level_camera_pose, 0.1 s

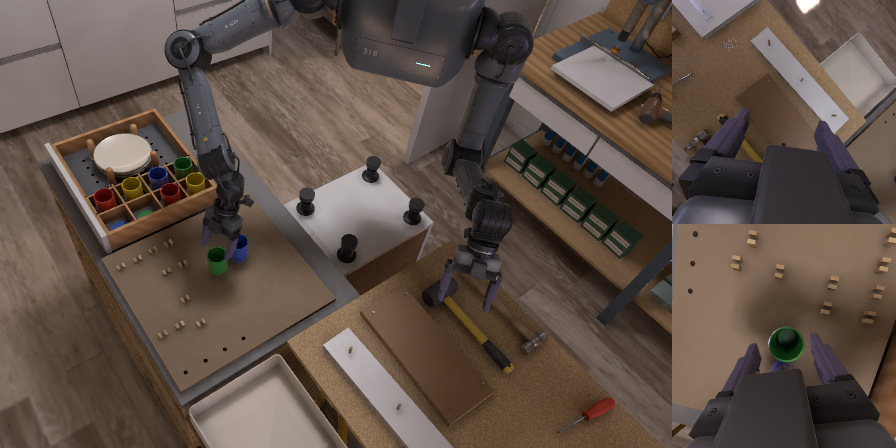R -190 1319 938, -18 94 -29, -86 -1 51, 72. L 418 1087 672, -12 87 -49, -97 0 22, 94. Camera 1443, 9 78 62, 99 -11 0
R453830485482594471414499551072 L604772418488587451403500522094

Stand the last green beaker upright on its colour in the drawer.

R452830485
